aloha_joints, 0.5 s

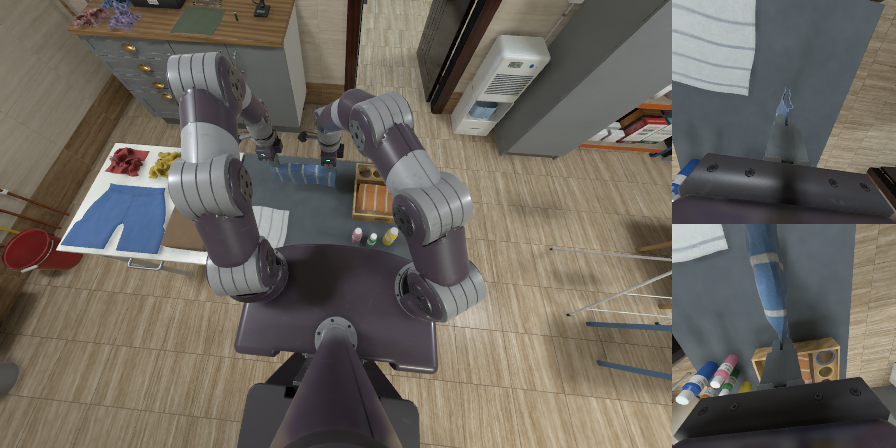R joints -32 48 22 66 0 45 122, 481 72 1023, 0 -1 -100, 100 1 0, 2. L joints 12 37 24 85 0 33 -102, 483 278 1024, 0 0 -100, 100 0 0, 2. Torso joints 863. Base. Camera -1 7 1713, 36 3 -93, 9 -100 0
[0.207, 0.652, 0.427, 1.488, -0.001, 0.570, -1.779, 0.02, -0.557, 0.835, 0.378, 1.147, -0.008, 0.784, 2.126, 0.02, 0.863, 0.000, 0.000, 0.000]

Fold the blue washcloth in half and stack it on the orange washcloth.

[0.139, 0.612, 0.450, 1.538, -0.003, 0.537, -1.709, 0.01, -0.511, 0.746, 0.434, 1.251, -0.009, 0.713, 2.081, 0.01, 0.863, 0.000, 0.000, 0.000]
